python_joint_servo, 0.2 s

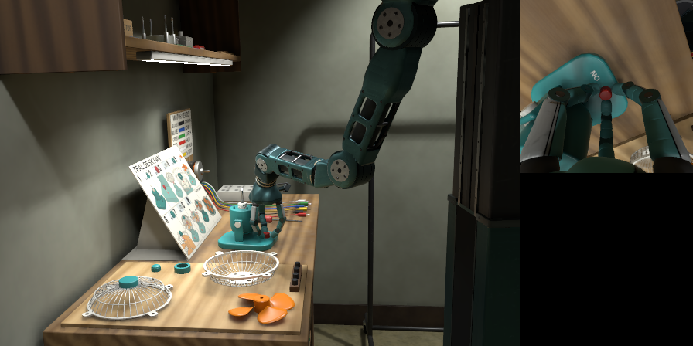R joints 45 17 80 -22 -63 -145, 377 -349 38, 0 0 -100, -24 97 0, 23, tips 0 -21 152, 17 10 153, -17 10 153. Torso joints 812. Base. Camera 383 1102 495, 1 -98 -19, -100 0 -3
arm.servo_j([0.786, 0.294, 1.402, -0.381, -1.104, -2.535])
arm.gripper.move(0.023)
arm.move_thumb(0.000, -0.021, 0.152)
arm.move_index(0.017, 0.010, 0.153)
arm.move_middle(-0.017, 0.010, 0.153)
torso.move(0.812)
base.move(0.000, 0.000, 0.000)

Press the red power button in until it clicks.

arm.gripper.move(0.027)
arm.move_index(0.019, 0.011, 0.153)
arm.move_middle(-0.019, 0.011, 0.153)
